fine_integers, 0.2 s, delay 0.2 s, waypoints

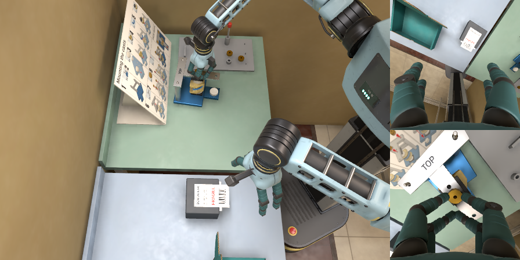R 399 -476 143, 0 0 -100, -95 -30 0, 18, tips 19 -17 130, 19 18 131, -19 6 126, -19 -4 126. L 519 32 386, 0 0 -100, 0 -100 0, 112, tips 19 66 131, 19 -66 131, -19 -66 131, -19 66 131. Camera 774 197 1139, -22 -42 -88, -90 43 2
39932,-47574,14296,-25336,18556,-67,1828,1912,-1670,13017,1857,1778,13065,-1857,574,12646,-1857,-450,12618,51881,3238,38579,-31397,6,18,11170,1857,6610,13104,1857,-6608,13104,-1857,-6608,13104,-1857,6613,13102

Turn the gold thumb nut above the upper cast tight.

41778,-47996,14060,-12420,28866,-3,408,1911,627,12006,1857,-1563,11217,-1857,-1361,11445,-1857,1455,11414,51921,3239,38557,-31404,-3,27,11170,1857,6610,13104,1857,-6608,13104,-1857,-6608,13104,-1857,6613,13102
